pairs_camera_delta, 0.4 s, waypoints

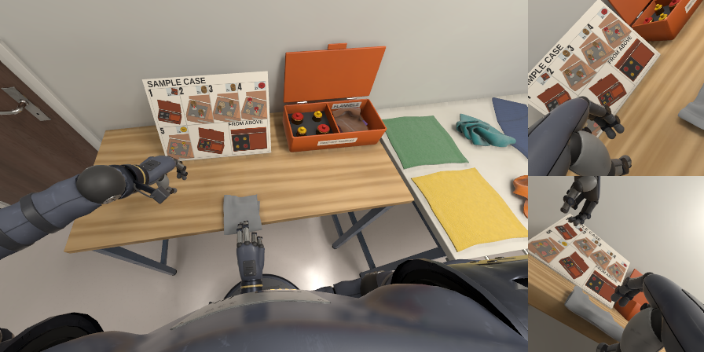R -60 187 651, -7 -39 92, -5 -92 -39, 60, tips 15 9 124, 24 84 125, 6 85 126, -10 40 66, -22 39 59. L -254 20 604, 3 46 89, -30 85 -43, 30, tips 15 -24 124, 24 -69 125, 6 -69 125, -10 -41 66, -21 -40 59. Base. Head -8 58. Camera 1526, 0 -53 -85

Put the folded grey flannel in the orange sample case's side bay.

R: position x=-8 y=-33 z=+30 rotation rx=+0.1 ry=+0.0 rz=+0.0 grip=+1 thumb thumb_x=+0 thumb_y=+0 thumb_z=+0 index index_x=+0 index_y=+0 index_z=+0 middle middle_x=+0 middle_y=+0 middle_z=+0 ring ring_x=+0 ring_y=+1 ring_z=+0 little little_x=+0 little_y=+0 little_z=-1 | L: position x=+0 y=+0 z=+0 thumb thumb_x=+0 thumb_y=+1 thumb_z=+0 index index_x=+0 index_y=+0 index_z=+0 middle middle_x=+0 middle_y=+0 middle_z=+0 ring ring_x=+0 ring_y=+0 ring_z=+0 little little_x=+0 little_y=+0 little_z=+0 | base forward=+0 left=+0 turn_left=+0.0
